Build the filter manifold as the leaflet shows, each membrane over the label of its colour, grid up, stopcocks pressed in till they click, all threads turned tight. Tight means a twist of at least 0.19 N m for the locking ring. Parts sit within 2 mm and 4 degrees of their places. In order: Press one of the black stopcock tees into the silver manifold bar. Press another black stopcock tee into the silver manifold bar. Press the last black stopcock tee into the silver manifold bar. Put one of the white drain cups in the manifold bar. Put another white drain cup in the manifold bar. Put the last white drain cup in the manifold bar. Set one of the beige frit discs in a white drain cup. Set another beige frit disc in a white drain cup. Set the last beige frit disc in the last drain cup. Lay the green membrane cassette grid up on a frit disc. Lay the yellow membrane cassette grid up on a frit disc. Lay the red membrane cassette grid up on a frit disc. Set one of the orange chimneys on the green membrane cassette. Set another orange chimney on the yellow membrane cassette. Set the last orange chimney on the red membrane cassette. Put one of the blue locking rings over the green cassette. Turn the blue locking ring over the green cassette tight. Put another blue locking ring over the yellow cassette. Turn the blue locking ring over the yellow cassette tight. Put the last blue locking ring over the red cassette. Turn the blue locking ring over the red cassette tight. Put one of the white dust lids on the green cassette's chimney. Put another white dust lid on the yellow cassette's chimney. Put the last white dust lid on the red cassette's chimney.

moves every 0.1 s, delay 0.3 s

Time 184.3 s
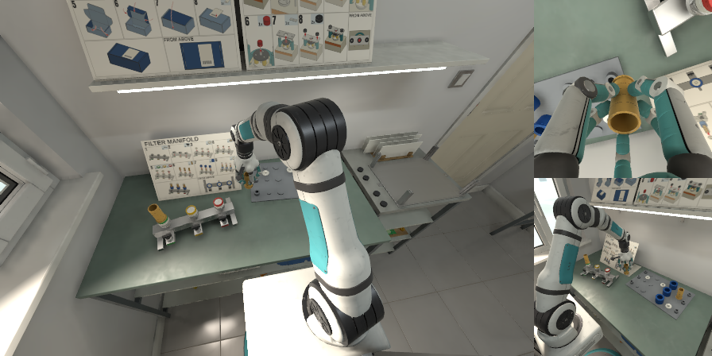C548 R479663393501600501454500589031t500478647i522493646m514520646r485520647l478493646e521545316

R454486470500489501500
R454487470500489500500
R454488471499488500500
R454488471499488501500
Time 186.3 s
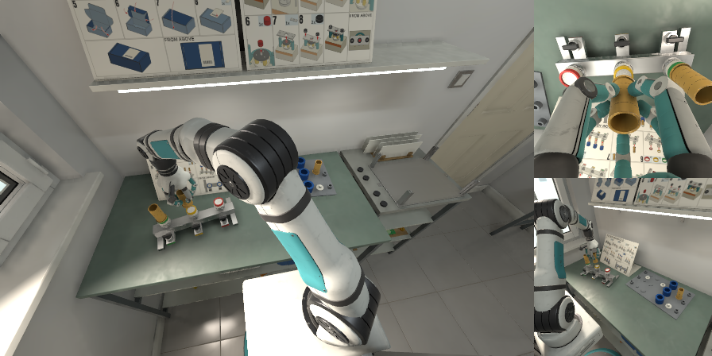C548 R427649361500600500420500560031t500478647i522493646m514520647r486520647l478493646e503548304

R501516500
R501518500499500500500
R502515500
R502512500
R501509499
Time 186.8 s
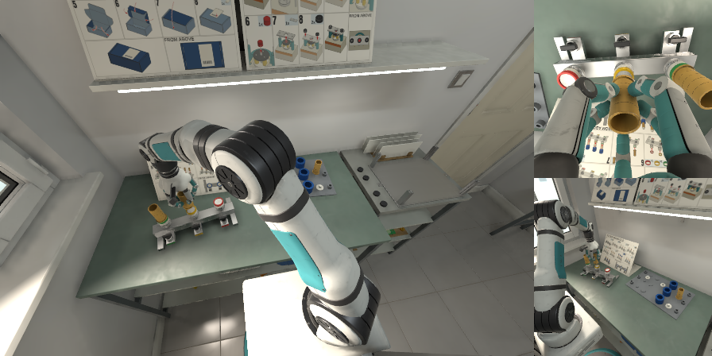C548 R426653361500600500420500560031t500478647i522493646m514520647r486520647l478493646e502549305

R501507498
R502505498
R502502499t500505498m493493496r506492496l506502498
hold
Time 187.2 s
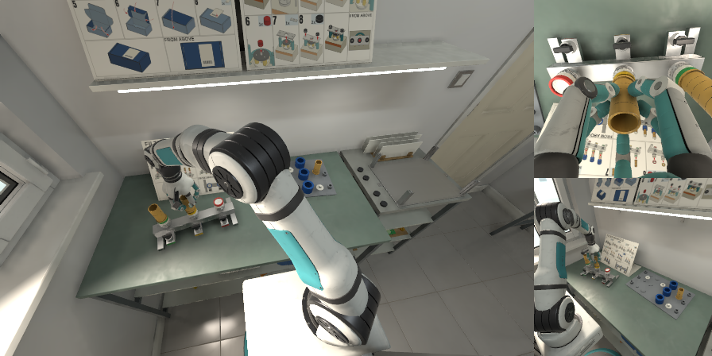C548 R427659361500600500420501560031t500478647i522493646m514520647r486520647l478493646e500551307

hold
hold
Rt500504498i496502498m495495497r505494496l505502498
R501499499t500502499i499501499m498498499r502498499l502501499
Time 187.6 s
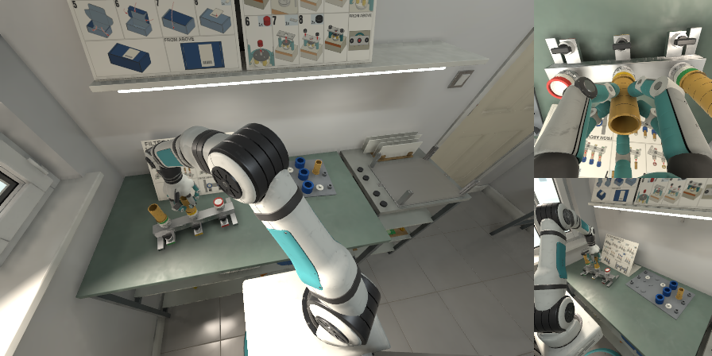C548 R426660361500600500420500560031t500479647i522493645m514521647r485520647l478494646e500551307

Rt500500499i500501500m500501500r500501500l500501500
Ri501500500m500501500r500501500l499500500
Rt500499500m501501500r499501500l499500500
Rr499501500l499500500
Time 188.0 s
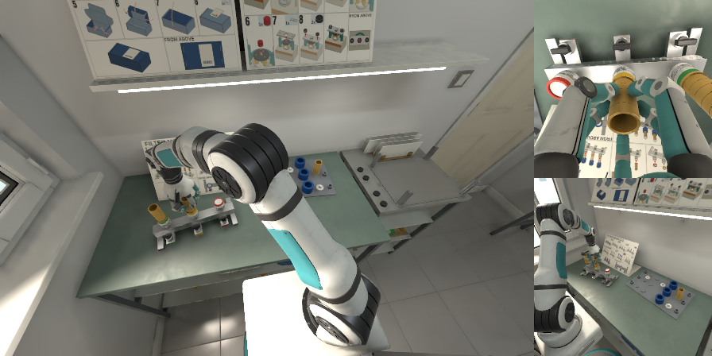C548 R427660361500600500420501560033t500478647i523493646m514521647r485520647l478493646e500551307

Rt500497500i503499500m502502500r498502500l497499500
Rt500492500i506497500m504505500r497505500l494498500
Rt500490500i509496501m505506500r496506500l491497500
Rl494497500
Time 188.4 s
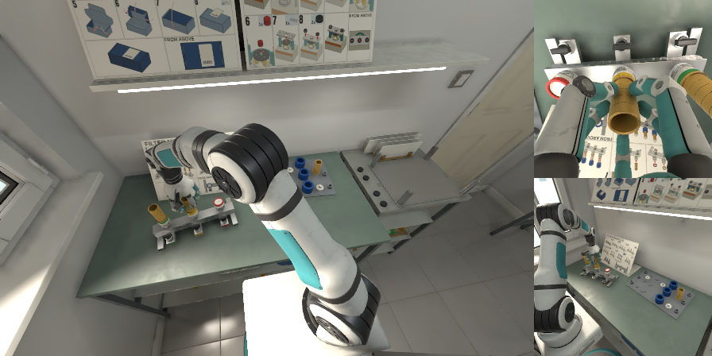C548 R427660361500600500420501560036t500477647i524493646m515522647r484522647l476493647e500551307

Rm502502500
Ri501500500
R501497499
R501489499l499500500
